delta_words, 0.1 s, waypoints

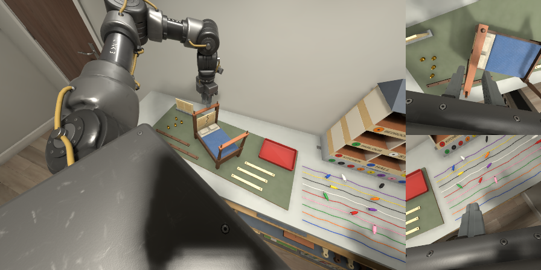R 538 438 -1, 37 82 44, 76 1 -65, 0. L 17 474 556, 0 100 -1, 52 -1 -85, 32. Base. Head 46 53. Camera 1533, 0 80 60, 100 0 0

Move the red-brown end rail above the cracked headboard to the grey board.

R right 0 open 1 L down 4 tipaway 0 B500500499
